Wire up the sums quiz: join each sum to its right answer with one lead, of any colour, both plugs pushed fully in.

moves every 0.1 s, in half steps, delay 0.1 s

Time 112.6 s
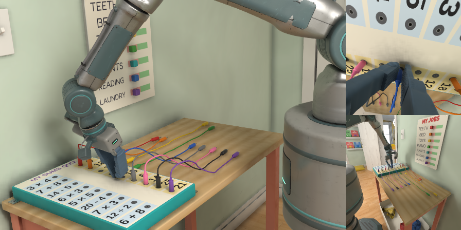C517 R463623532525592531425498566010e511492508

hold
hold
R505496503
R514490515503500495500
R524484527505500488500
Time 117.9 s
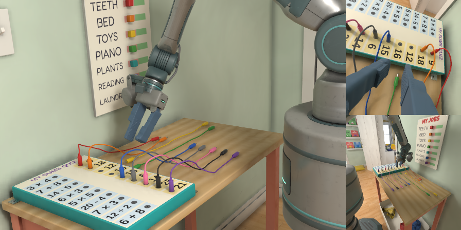C517 R469610561458579456422494563028e538477555

R505536519469496529500
R504540514471496529500
R502542508471496529500
R502536501473496524500
R502530499479496520500
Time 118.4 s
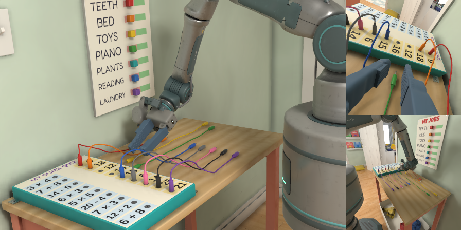C517 R470621565443552436422492562028e537500573

R501522498485498514500
R501518498491498511500
R501508498495500505500
hold
R501496498500500500500
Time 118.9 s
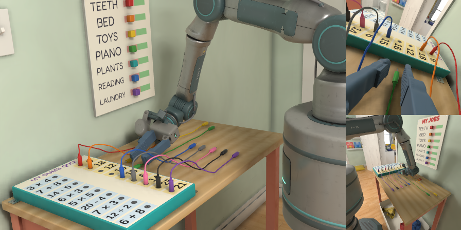C517 R470626565440539430422490561028e537515578

hold
R499498498500500500490
R496502493500498500500
R495508489
R495514489
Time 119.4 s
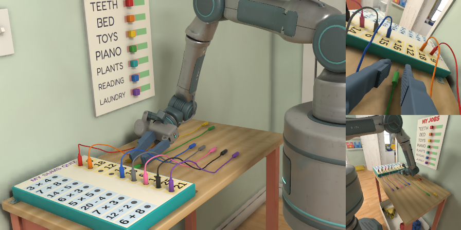C517 R469626564441539429421490560019e537515578

R496518493
R499516496
R499512498
R501506498
hold
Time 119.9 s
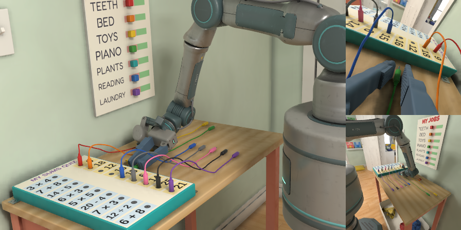C517 R468631563441539429421491560018e535519578

R501500498500500500482
hold
hold
hold
hold
hold
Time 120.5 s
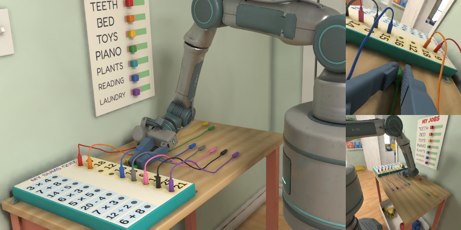C517 R469631563441539429421491560010e535520578

R503486497507502496500
R503472495514502490500
R504462493522504482500
R504462491529504476500
R503464489530504473500
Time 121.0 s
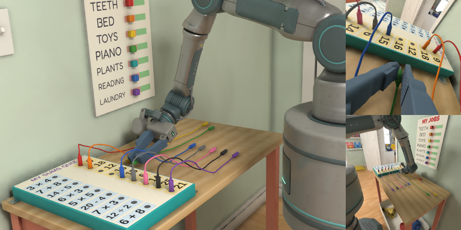C517 R469626562443551435422491561010e535509575

R503464489532504473500
R505466486532504473500
R504466482532506473500
R498472478530506473500
R493478475529504471500
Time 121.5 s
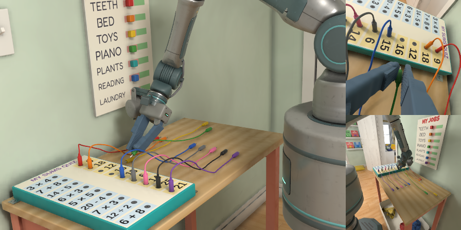C517 R470618560456578456422492563010e535485560

R491484474526502474500
R489488474525504477500
R489492476522504482500
R488494478518502483500
R491496482517502485500
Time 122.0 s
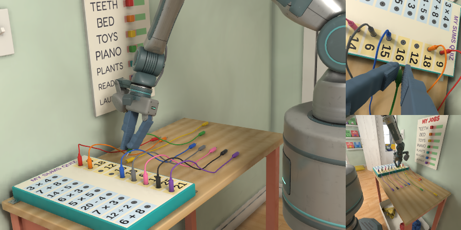C517 R466615554473593476423494563010e532475544

R491496484517502485500
R491496484517504485500
R491498482515504486500
R491500482515502486500
R491498484517502485500
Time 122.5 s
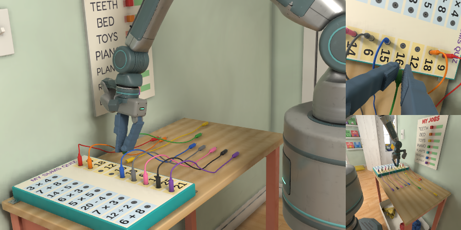C517 R463614550485598490424495564010e528474535

R491498482519502485500
R488498480520504482500
R488502478521504480500
R485502477525504477500
R482502474528504474500
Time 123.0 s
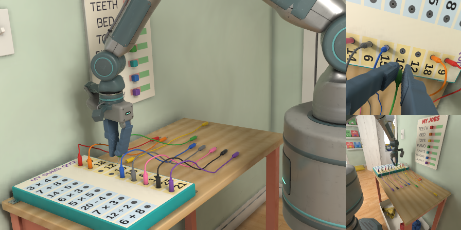C517 R460615545500600507424496565010e522477526

R482504472530504473500
R485504475527504476500
R488504480521502480500
R492504486515502486500
R495504489510502491500
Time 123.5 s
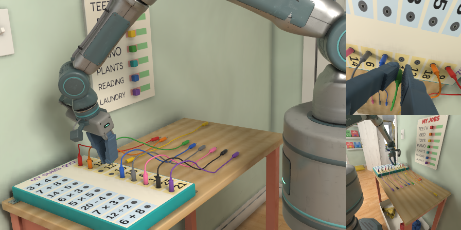C517 R455617539522593530425497566010e512491513

R498500494505500496500
hold
R502496499500500500500
hold
hold
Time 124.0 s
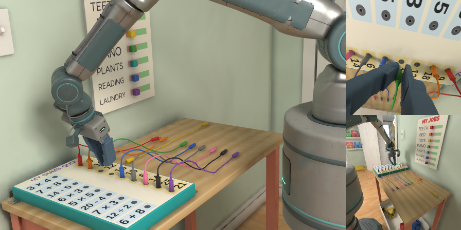C517 R455617538524592532425496566010e511493511

R502510501
R501518502
R501520502
R502512499
R502512499
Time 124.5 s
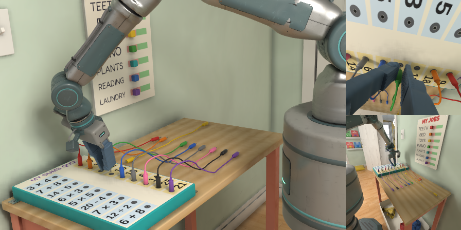C517 R455620538524592532425497566010e510495511

R502512499
hold
hold
hold
R502506499
R500512500
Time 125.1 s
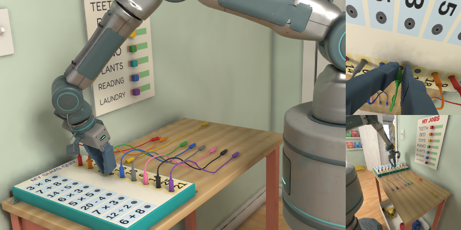C517 R455622538524592532425497566010e509497511

hold
hold
R502502499
R502500501499500502510
R502498501499500502508
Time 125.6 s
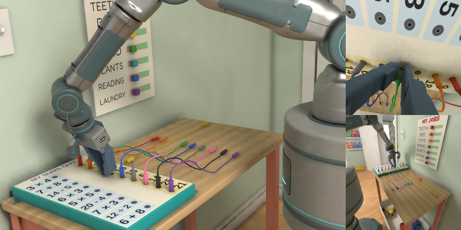C517 R455623538525591532425497566010e508498511

hold
R502498499
R502496501502500499500
R514490513502500493500
R523484525505500486500
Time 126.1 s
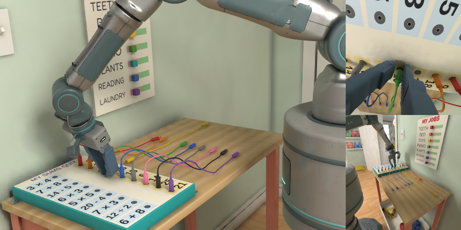C517 R455623539526591533425497566018e509498512

R523484525503500489500
R516490514
hold
hold
hold
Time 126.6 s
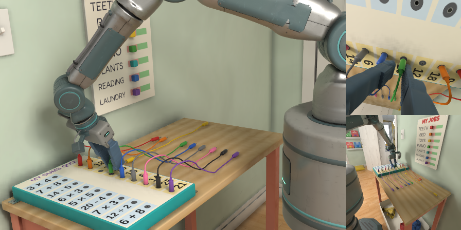C517 R459621542530589534425500566018e509497513

R502498499500500500482
hold
hold
hold
hold
hold
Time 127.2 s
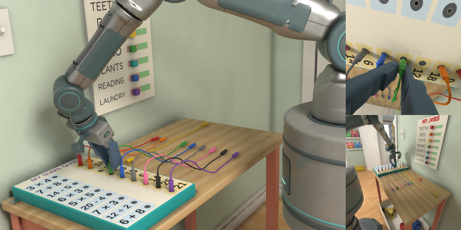C517 R459621542530589534425500566011e509497513

R502502501
R502510501
R502518501
R502524499
R502524499
hold
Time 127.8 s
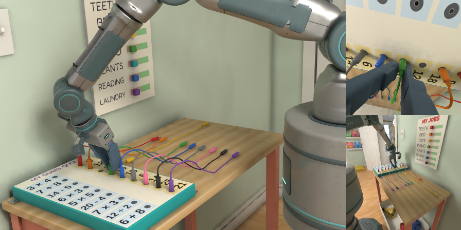C517 R459622542530589534425500566011e508499513

hold
R502512501
R502506501500500500510
R502504501500500500507
hold
hold
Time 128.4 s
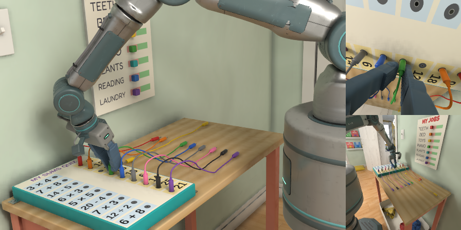C517 R459623542531589533425501566018e508499513

R502494499501500502500
R500478500497500505500
R496460499491500511500
R494448502482500519500
R497446505475500523500
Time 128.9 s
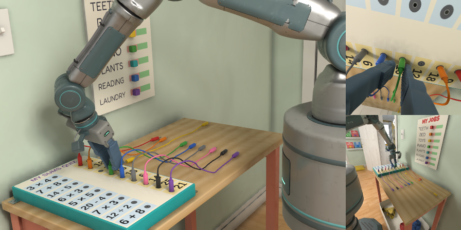C517 R458620542527591531425500566018e510495514

R499448511472498526500
R499452519472498528500
R502460529472498528500
R506468536474498526510
R507478540475498523500
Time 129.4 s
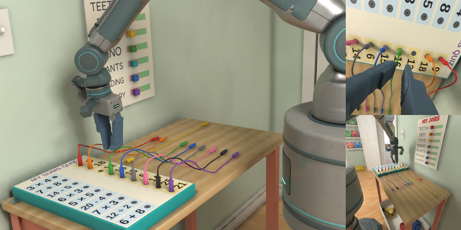C517 R457608546505599509424498565018e522477523

R506486538477498521500
R508494535479498520500
R509496533481498520500
R508500531482498519500
R508500531482498517500
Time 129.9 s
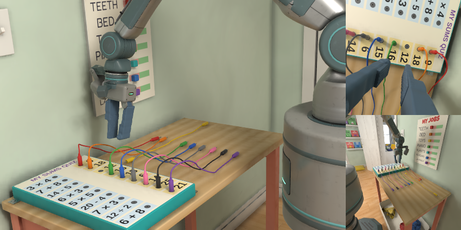C517 R459605555486598489424497565028e530473535

R508502531482498517500
R509502533481498520500
R509502535481496520500
R510504537479496522500
R511508539475496523500
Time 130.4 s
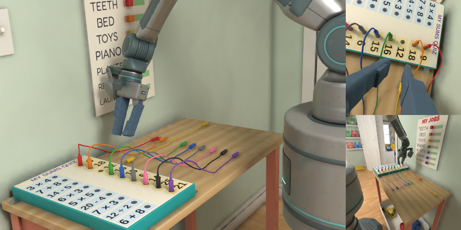C517 R461606564471592472423495564028e534475547

R511512541474496526500
R513516540472496526500
R514524536472496528500
R514532529472496528500
R512538522472496526500
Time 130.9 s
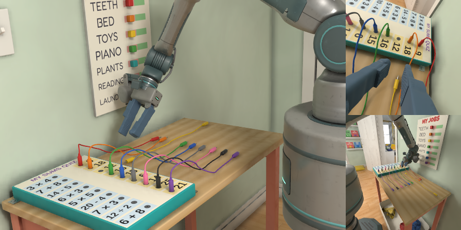C517 R463611574454575451422493563028e538488565

R508542514472496526500
R503542510472496526500
R500538506475498523500
R497532505481498520500
R496524501487498514500
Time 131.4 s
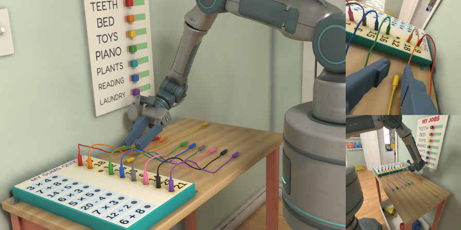C517 R465621578443549434422492562028e539512579

R496518501490498509500
R498508499495500505500
hold
hold
R501498498500500500500
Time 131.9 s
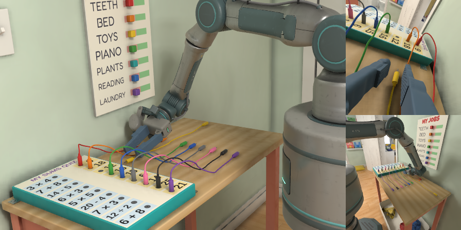C517 R464626579440539430422490562028e539523581

hold
R499498498500500500490
R497502497
R496508493
R497514490
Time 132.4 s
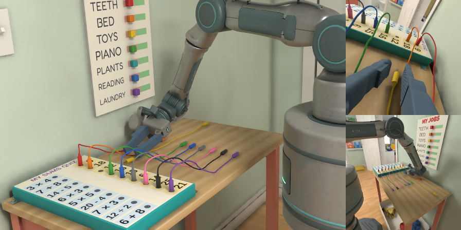C517 R464626579440539430422490562019e538523581

R498516492
R498516494
R499514496
hold
hold
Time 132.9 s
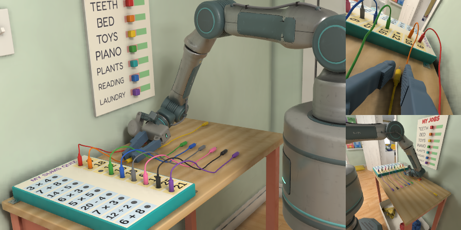C517 R463631578440539430422490562018e537527581

R501502498500500500482
hold
hold
hold
hold
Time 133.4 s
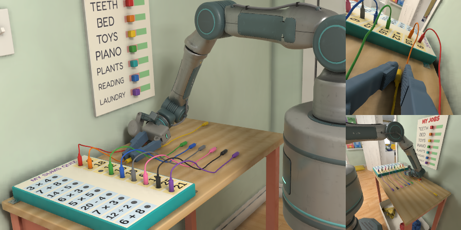C517 R463631578440538430422490561011e537528581

hold
hold
hold
R503488495507500494500
R506474492513502488500
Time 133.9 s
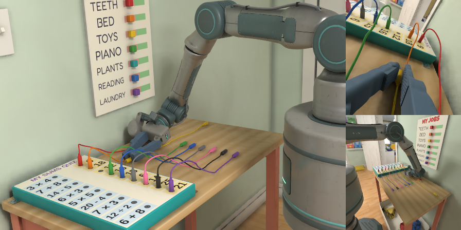C517 R463631578440538430422490562010e537528581

R508462490520504482500
R509458487525504477500
R508458485528504474500
R510460483530504473500
R509464479530504473500
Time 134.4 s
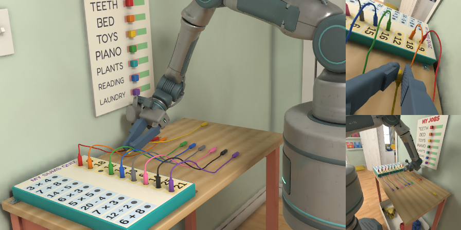C517 R464622575446561442423492563010e537505575

R506466476530504473500
R500472469528504474500
R492478465528504474500
R486486462526502474500
R482490465527502476500
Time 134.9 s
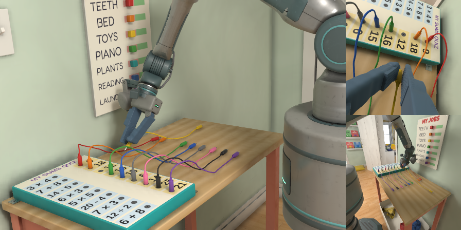C517 R464615568462584463423493564010e535485559

R485494469523502479500
R486494473520504482500
R487496476518504483500
R485498477518502483500
R485498477519502485500
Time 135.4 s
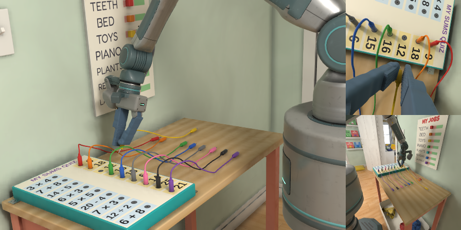C517 R460614562477595481423494564010e530479545

R487498476517502485500
R488498478517504485500
R488500478518504483500
R485500477520502482500
R484498473519502480500
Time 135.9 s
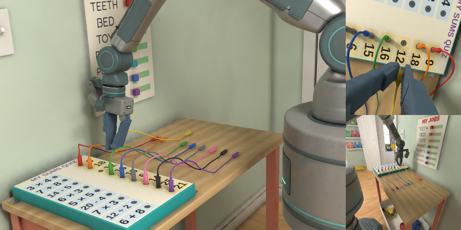C517 R456615556490599496424495565010e524480536

R482500472523504477500
R481502470525504477500
R479504468529502476500
R479502468528502474500
R482502472525504477500
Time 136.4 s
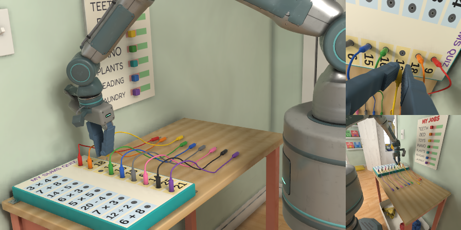C517 R450616549510598518424496565010e516487524

R485504477520504482500
R491504482515502488500
R494504485510500491500
R498500492505500495500
hold
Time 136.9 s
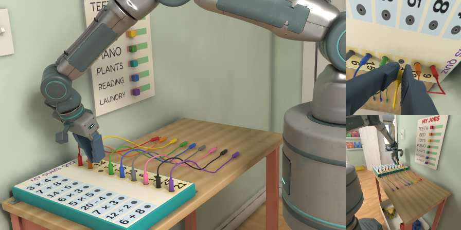C517 R447617544524592531425497566010e508499515

hold
hold
R502510501501500504500
R501520502503500503500
R502520499503500503500
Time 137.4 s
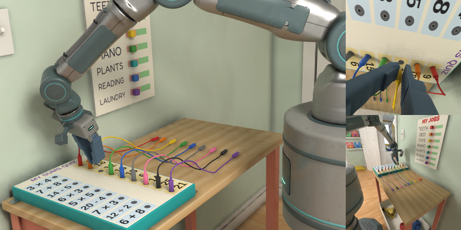C517 R447618544523592532425496566010e508500515

R502512499
R502510499
R502512499
hold
hold
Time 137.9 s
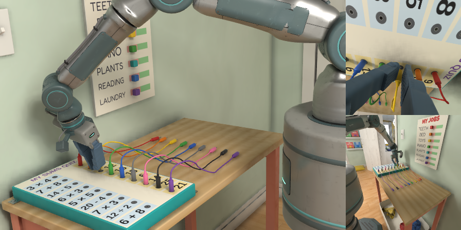C517 R447622544523592533425494566010e507503514

R502500501
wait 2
R502506499
R502510499
hold
R502506499
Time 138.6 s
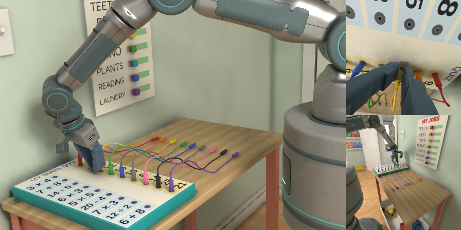C517 R447623544523592533425494566010e507504514

R502504499
R502502499498500501510
R502500499498500501508
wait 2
R505496503500500500500
R514488515502500491500
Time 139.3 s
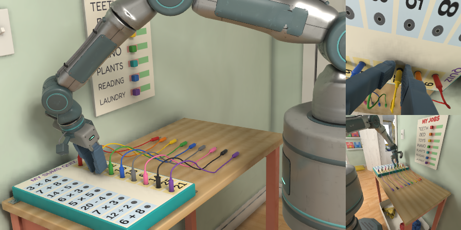C517 R446624544523592533425495566018e507504514

R523482525502500483500
R523484523
R516492514501500496500
hold
hold
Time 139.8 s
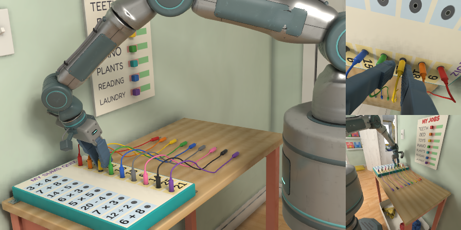C517 R450621548530589533425500566018e507505516

hold
R502496499500500500482
hold
hold
hold
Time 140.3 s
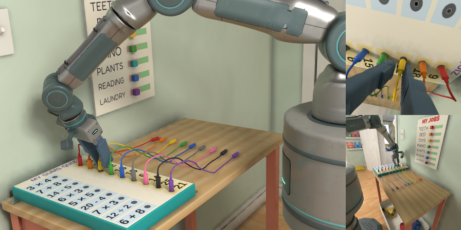C517 R450621548530589534425500566018e507504516

hold
hold
hold
hold
R502502499
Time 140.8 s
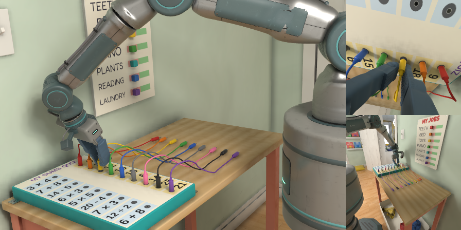C517 R450621548530589534425500566011e507504516

R502510499
R502518499
R502524499
R502522501
R502520501500500500500
hold
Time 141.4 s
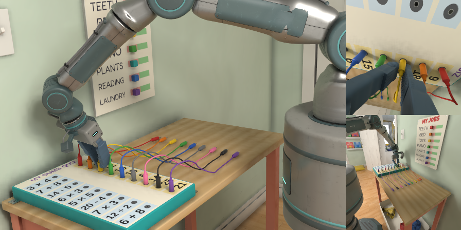C517 R450622548530589534425500566011e506506516

hold
R502512499
R502506499500500500510
R502504499500500500507
hold
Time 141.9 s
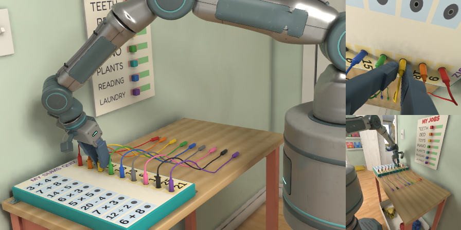C517 R450622548531589534425501566011e506507516

hold
R502492499
R500470500
R496448501501496502500
R497436503495484505500
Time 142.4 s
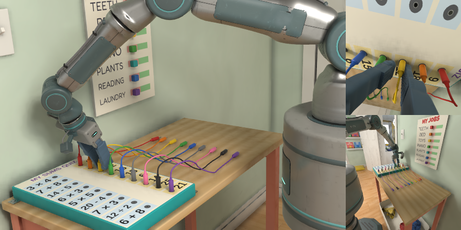C517 R450622548531589534425501566018e506506516

R500440506490472509500
R505450511487466512500
R508460514485464512500
R511468518484464511500
R512472520484464509510
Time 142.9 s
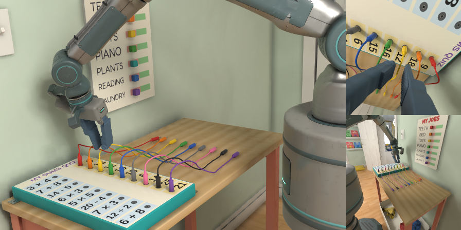C517 R450608550516594531412499547018e514488518

R516478522483464507500
R519482524483464505500
R519486524483466505500
R518488522483468505500
R521492523484468502500
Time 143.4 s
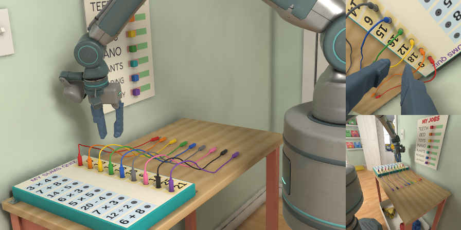C517 R453603555502598519401499517028e523477525

R520494521484468502500
R518498520484470502500
R518498520484470500500
R522498521485468498500
R523496523485466498500
